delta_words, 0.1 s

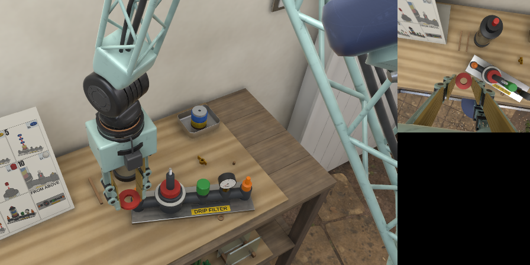R -127 788 520, -2 100 0, 86 2 52, 51. Base. Camera 1805, 4 73 68, 100 -5 0

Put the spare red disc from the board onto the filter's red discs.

R right 43 up 35 away 35 tipright 1 close 10 B500500500
